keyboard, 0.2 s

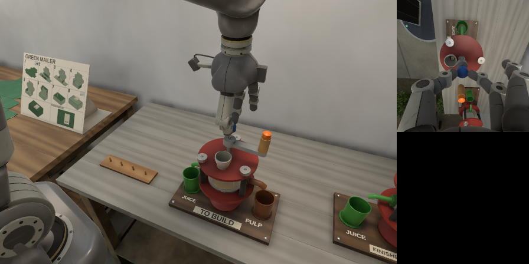R 72 337 470, 1 100 3, 43 -3 90, 22, tips 0 -24 176, 30 95 176, 0 21 178, -30 95 176. Base. Camera 658, -2 61 79, 100 3 0

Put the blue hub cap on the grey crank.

> f5 x14
